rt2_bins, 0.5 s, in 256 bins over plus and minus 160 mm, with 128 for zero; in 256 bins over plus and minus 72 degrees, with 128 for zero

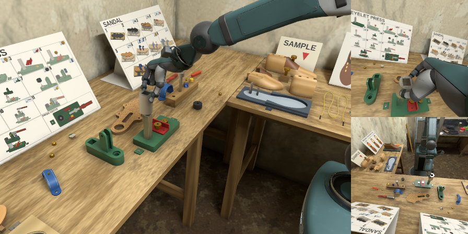R 626 48 177, 21 38 -90, 88 -48 0, 20, tips 15 22 124, 15 70 125, 7 45 63. Base. Camera 217 602 554, 41 -73 -55, -86 -51 3

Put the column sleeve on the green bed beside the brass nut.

0 126 125 124 130 127 125 240 128 128 128 128 128 128 128 128 128 128 128 128
